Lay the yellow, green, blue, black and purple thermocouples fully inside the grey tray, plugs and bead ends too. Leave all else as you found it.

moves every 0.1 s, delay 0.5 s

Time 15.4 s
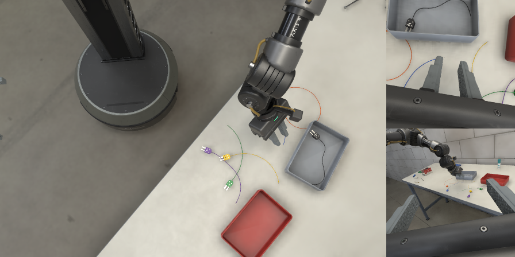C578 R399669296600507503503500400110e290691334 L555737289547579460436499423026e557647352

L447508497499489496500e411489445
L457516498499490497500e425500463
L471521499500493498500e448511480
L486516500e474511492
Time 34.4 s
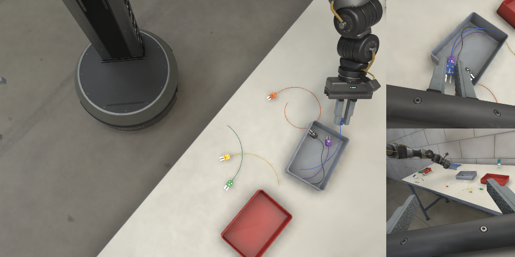C578 R399669296600507503503500400110e290691335 L603737298501564423400504502015e564667395

L497522496513500504500
L500514499509500503500
L500504500504500501500
hold
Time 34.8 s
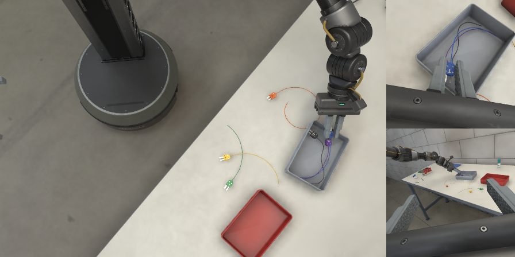C578 R399669296600507503503500400110e290691335 L597743289501570429400504502015e562671385

hold
hold
hold
L500500499500500500511
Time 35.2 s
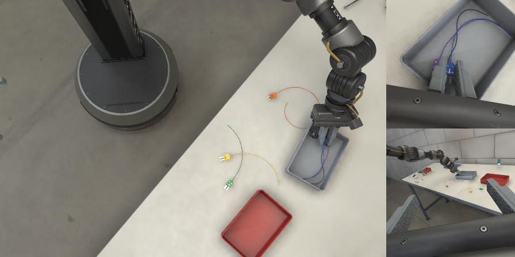C578 R400669296600507503503500400110e290691335 L596750287498579439400499502015e559672373

hold
hold
hold
hold
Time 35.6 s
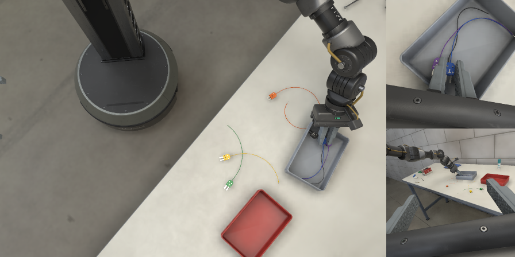C578 R399669296600507503503500400110e290691335 L596750288499580439400500502015e559672374

hold
hold
L500487500499500500500
L498474500498501500500
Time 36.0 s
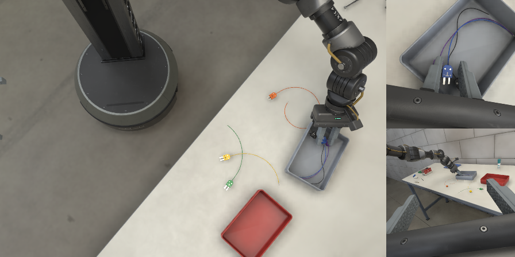C578 R399669296600507503503500400110e290691335 L596750288499580439400500502026e559672373

L487468499496506500500
L473472497495512501500
L464483495495516501500
L460493494495518501500
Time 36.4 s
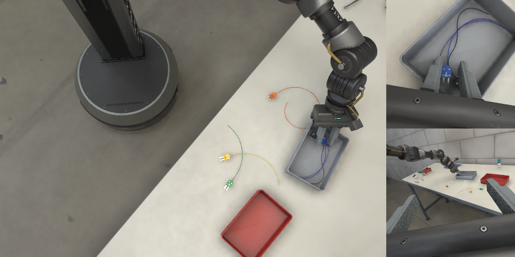C578 R399669296600507503503500400110e290691335 L596750287498580439400499502026e559671374

L458499494495519502500
L458499494495519502500
L457499494496519502500e496507494
L457498495496519502500
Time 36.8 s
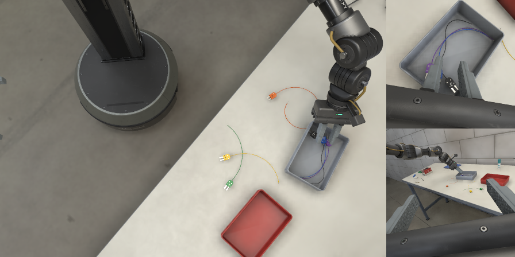C578 R399669297600507503503500400110e290691335 L589738287492576436401500513026e563666382

L458499495496519503500
L459499495496519503500
L458499494496519503500
L458499494497519503500
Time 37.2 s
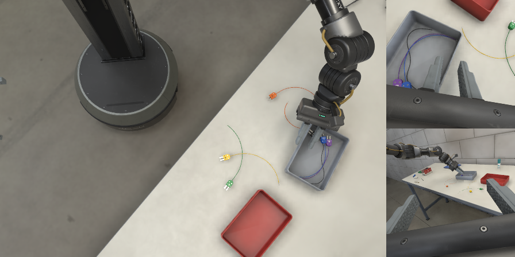C578 R399669296600507503503500400110e290691335 L572737284473571435408500538026e562668381

L458499495497519504500
L458500495497519504500
L458505495497519504500
L460510495498518504500
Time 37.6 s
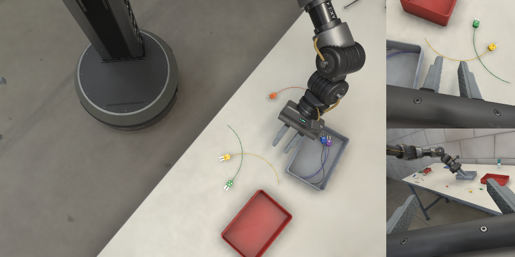C578 R399669296600507503503500400110e290691335 L555737282454567441421500561026e561670376

L467516495498515503500e484500465
L476519496499511502500e485499471
L487514499500506501500e490499482
L495506500e496500493
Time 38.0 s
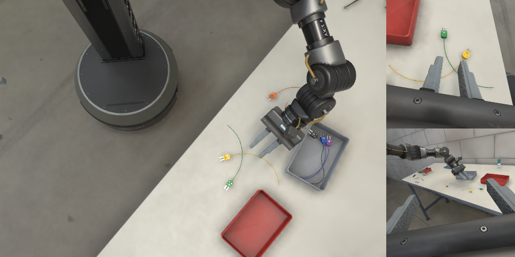C578 R399669296600507503503500400110e290691335 L538737280436561453440500580026e556671365

L500501501
R500500501 L500500501500500500500
hold
L497505500500501500506
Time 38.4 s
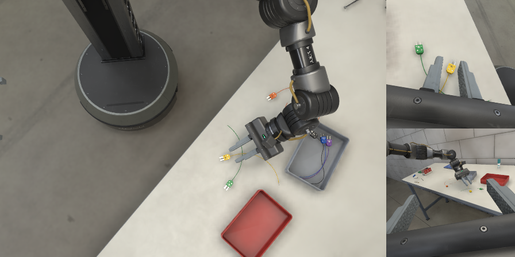C578 R399669296600507503503500400110e290691335 L525744278426558465457499590026e550671353

L491514500
L489520500e495508498
L493520500e495507498
L497514501e496504498
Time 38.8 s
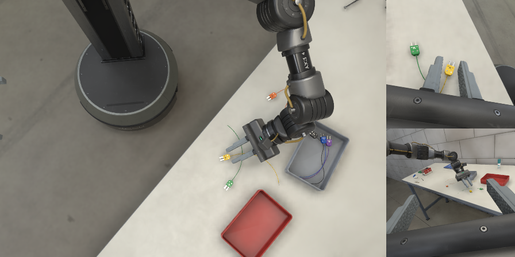C578 R399669296600507503503500400110e290691335 L525744278426557466458499591026e550671353

L499507500e498502499
L500502500
hold
hold
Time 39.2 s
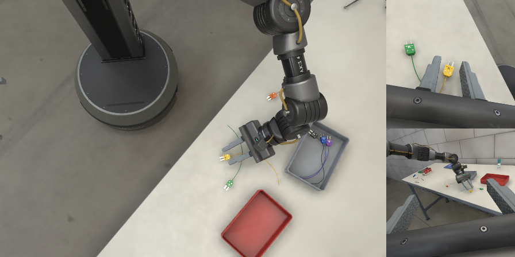C578 R399669296600507503503500400110e290691335 L522750278425557467459499591032e548674351

L500500500500500500468
hold
hold
hold
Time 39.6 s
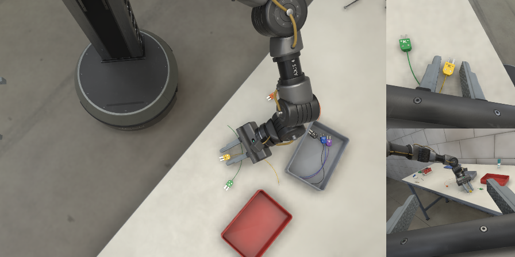C578 R399669296600507503503500400110e290691335 L521753278425557466458499591032e547674351

hold
hold
L500498500
L500487500
L500475500e516484513
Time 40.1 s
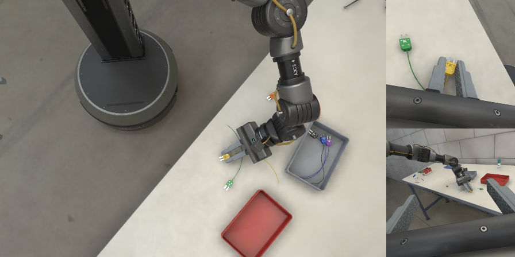C578 R399669296600507503503500400110e290691335 L521753278425557466458499591015e547674351

L501461501
L502452500500499500500
L510451498500495500500
L519457495500490501500
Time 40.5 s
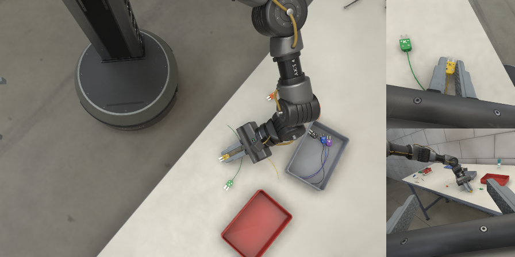C578 R399669296600507503503500400110e290691335 L521751278425557466458499591015e548673352

L528471493500486502500
L534485492500483502500
L536495491500482501500
L536499491499481501500
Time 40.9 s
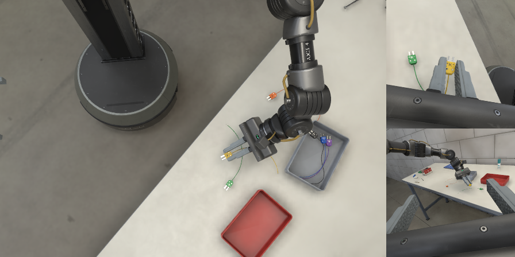C578 R399669296600507503503500400110e290691335 L523734278427558464456499590015e557664360

L536500491499481500500
L536501491500481500500
L535500491500481501500e501507512
L536501491499481501500
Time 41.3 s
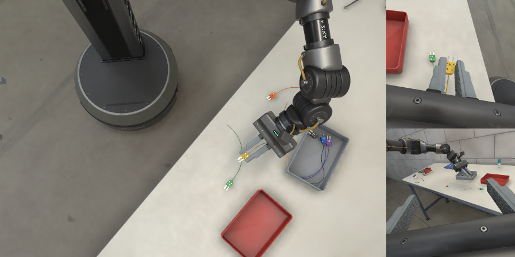C578 R399669296600507503503500400110e290691335 L536726275435557449437498578015e561661368

L536501492499481501500
L535500492500482500500
L533500492500483500500
L529500493499485500500
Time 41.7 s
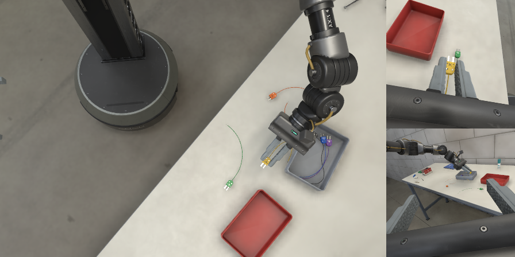C578 R399669296600507503503500400110e290691335 L550726271450556434419497558015e562663374

L518501496499490500500
L506500498500496500500
L500500500
hold
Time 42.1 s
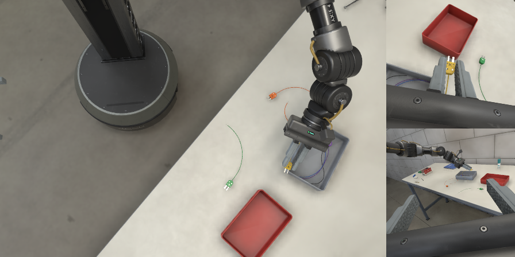C578 R399669296600507503503500400110e290691335 L565726267468555423407497536015e563665376

hold
L497489498
L495477496502500500500
L493466495503500499500
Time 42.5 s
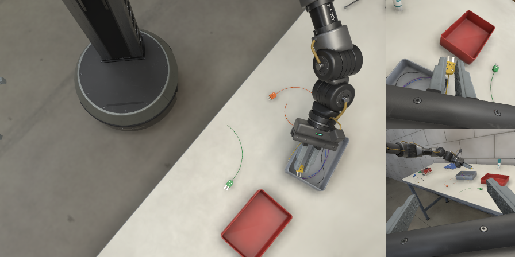C578 R399669296600507503503500400110e290691335 L569726266475555420404497528015e562665377

L491462494503501499500
L492464494
L494471495502500500500
L497482497
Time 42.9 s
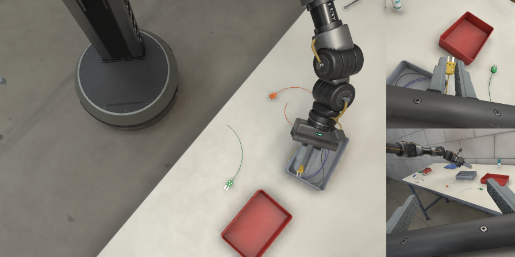C578 R399669296600507503503500400110e290691335 L569722265475556421404496528015e563663377

hold
hold
hold
L499500500
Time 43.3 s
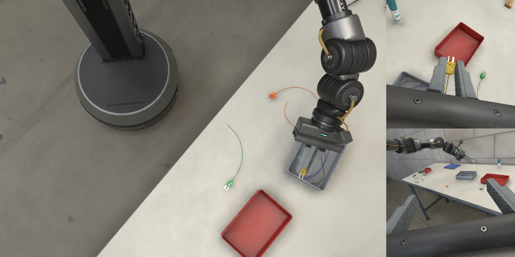C578 R399669296600507503503500400110e290691335 L565708263475559423404496528015e565657377

hold
hold
hold
hold
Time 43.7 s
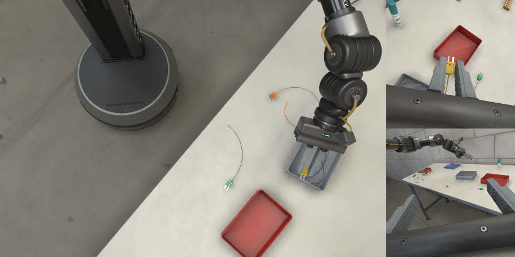C578 R399669296600507503503500400110e290691335 L565706263475559423404496528015e565656376

hold
hold
hold
hold
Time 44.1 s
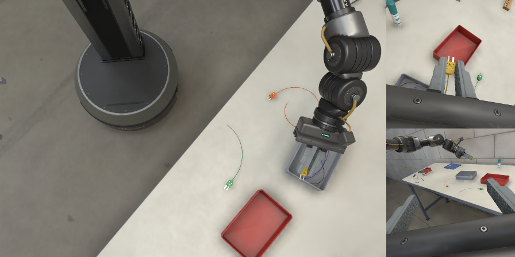C578 R399669296600507503503500400110e290691335 L565706263475559423404496528015e565656377

hold
hold
hold
hold
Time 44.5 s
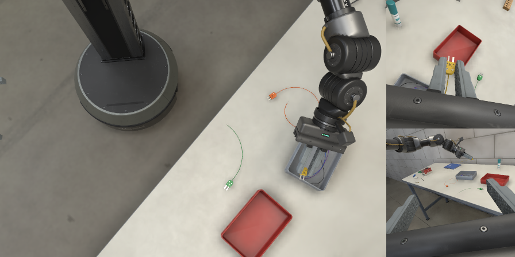C578 R399669296600507503503500400110e290691335 L565706263475559423404496528015e565656377

hold
hold
hold
hold
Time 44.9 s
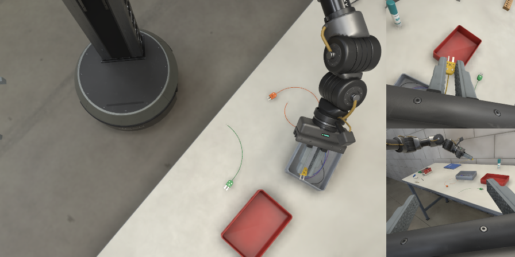C578 R399669296600507503503500400110e290691335 L565706263475559423404496528015e565656377

hold
hold
hold
L502511502499500500500
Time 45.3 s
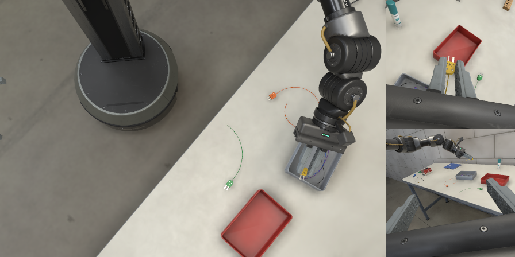C578 R399669296600507503503500400110e290691335 L565706263475559423404496528015e565656377

L505525504498500500500
L508539507497500501500
L511546508497500501500
L509549507497500501500
L506548504497500502500
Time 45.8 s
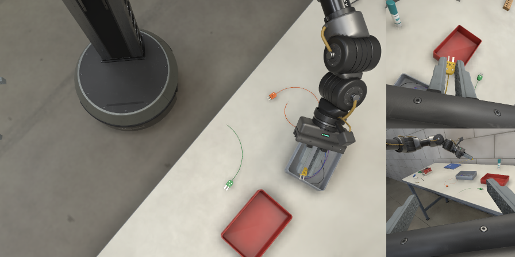C578 R399669296600507503503500400110e290691335 L565706263475559423404496528015e565656377

L505544503498499502500
L508538503499499502500
L518525504501500501500
L525515505504500499500
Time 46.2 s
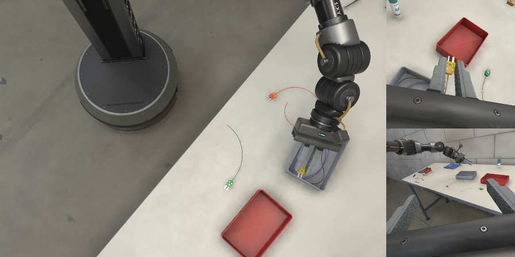C578 R399669296600507503503500400110e290691335 L568723266474556421404496528015e562665376

L521515504509500495500
L510520502514500492500
L502523500516500491500
L500521500515500492500
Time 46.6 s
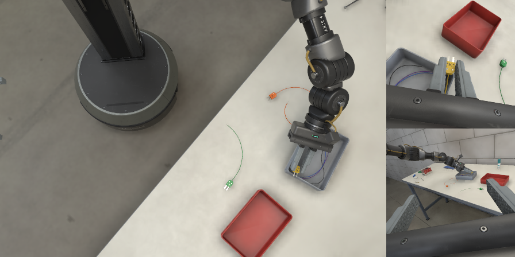C578 R399669296600507503503500400110e290691335 L572740267473553420404494528015e557673370

L500513500510500495500
L501504500
hold
hold
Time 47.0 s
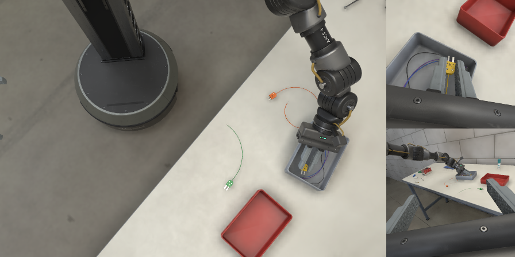C578 R399669296600507503503500400110e290691335 L578747268477565428404497528015e554671360

hold
hold
L500500500500500500511
hold
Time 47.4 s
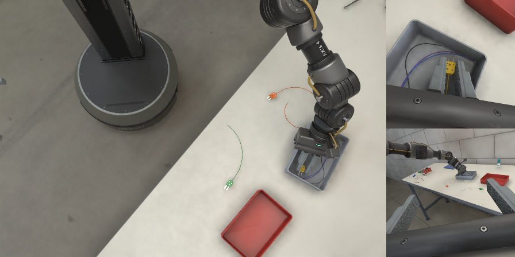C578 R399669296600507503503500400110e290691335 L579752268481574436404499528015e552670355

hold
hold
hold
hold
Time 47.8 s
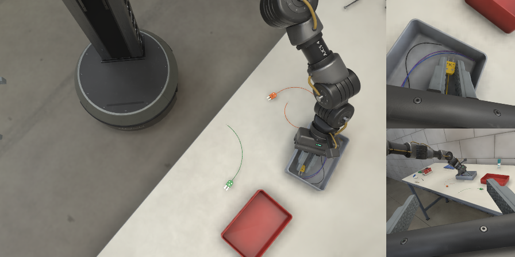C578 R399669296600507503503500400110e290691335 L579751268481574436404499528015e552670355

hold
L499488500499500500500
L498476500498501500500
L490466499497503501500
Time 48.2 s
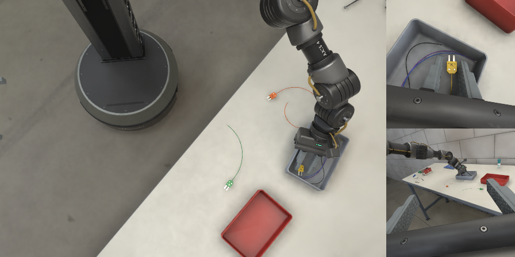C578 R399669296600507503503500400110e290691335 L579752268481574436404499528026e552670355

L479465497495505502500
L464476494494508502500
L453489491494511502500
L446498490494512503500
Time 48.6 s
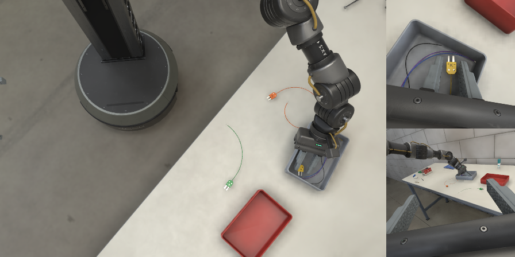C578 R399669296600507503503500400110e290691335 L579749268481574435404500528026e555668359

L447499490494512503500
L447499491495512504500
L446499491495513504500
L448505491495512504500
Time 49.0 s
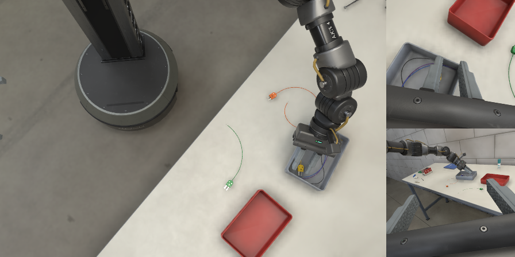C578 R399669297600507503503500400110e290691335 L568737267474569432407500536026e559665366

L452511491495511503500
L463518494496509503500
L476519496497506502500
L488513498
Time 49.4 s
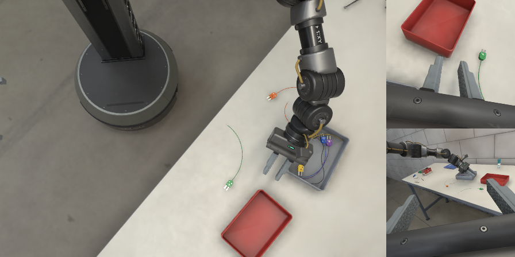C578 R399669296600507503503500400110e290691335 L546737262460562433414499551026e558668365

hold
hold
hold
hold
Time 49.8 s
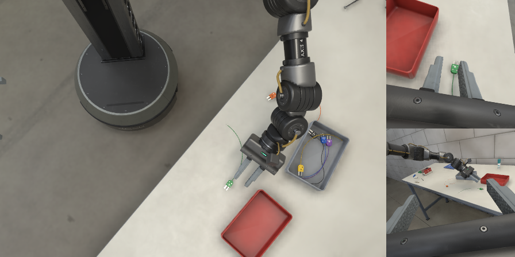C578 R399669296600507503503500400110e290691335 L529742259448556436422499563026e553674361

L495510498500500500506
L490519497500499500500
L490523497
L495518498
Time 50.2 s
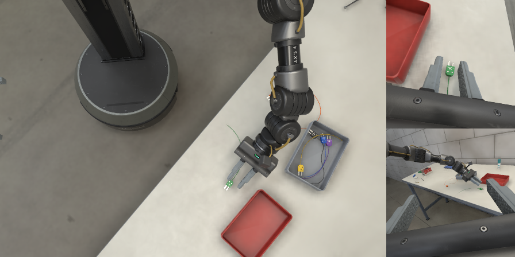C578 R399669296600507503503500400110e290691335 L527744259447555436423500564026e552675360

L498510499
L499504500
hold
hold
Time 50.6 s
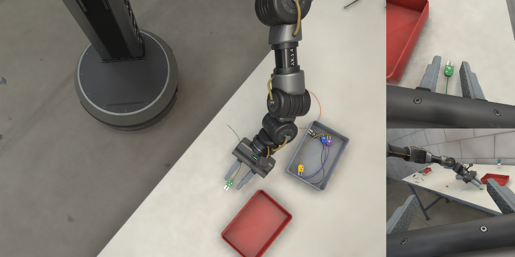C578 R399669296600507503503500400110e290691335 L524749258447555436423499563032e549679358

hold
L500499500500500500468
hold
hold
